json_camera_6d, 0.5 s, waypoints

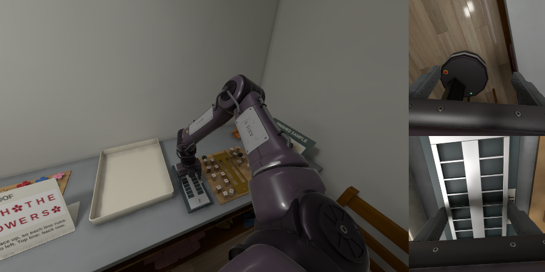R -73 226 782, 0 82 58, 92 -23 33, 90. L -469 325 187, 0 82 57, -1 -57 82, 110. Base. Camera 667, 0 -82 -58
{"right": {"position": [-0.073, 0.226, 0.782], "rotation": [-0.399, -0.531, 0.747, 0.917, -0.229, 0.327], "gripper": 0.090}, "left": {"position": [-0.469, 0.325, 0.187], "rotation": [-1.000, 0.002, -0.006, -0.006, -0.575, 0.818], "gripper": 0.110}, "base": [0.000, 0.000, 0.000]}

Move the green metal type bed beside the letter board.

{"right": {"position": [-0.073, 0.230, 0.784], "rotation": [-0.399, -0.533, 0.746, 0.917, -0.229, 0.327], "gripper": 0.080}, "left": {"position": [-0.469, 0.325, 0.187], "rotation": [-1.000, -0.008, 0.005, 0.008, -0.575, 0.818], "gripper": 0.110}, "base": [0.000, 0.000, 0.000]}
